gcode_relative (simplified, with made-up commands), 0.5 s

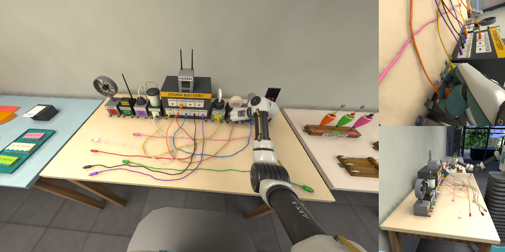R 666 -220 31, 56 -4 -83, -1 100 -5, 0, tips 18 39 106, 20 50 107, 7 45 62, -11 44 55, -22 42 50. Base. Camera 96 3 582, 67 6 -74, 8 -100 -1

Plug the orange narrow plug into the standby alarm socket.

G91 G1 X0.0 Y0.0 Z0.0 A0.0 B0.0 C0.0 S6.8
M100 (thumb) -0.1 -7.8 1.9
M100 (index) -1.4 12.9 1.9
M100 (middle) -1.0 -0.6 11.4
M100 (ring) 0.3 -3.2 9.4
M100 (little) 0.6 -3.5 7.5
